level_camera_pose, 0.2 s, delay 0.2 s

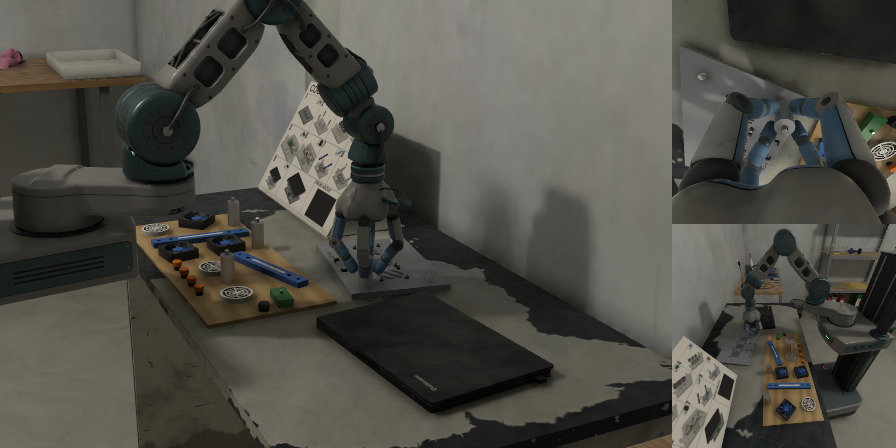R 58 584 1518, 0 100 0, -99 0 12, 25, tips 0 -22 157, 22 0 158, 0 22 158, -23 0 157. Base. Camera 641, 0 32 95, 100 -1 0
R515646630500600500401500512025t500500500i500500500m500500500r500500500 B500500500

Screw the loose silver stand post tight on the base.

R515646629500600500437500578006t500511495i481500491m500480490r518500492
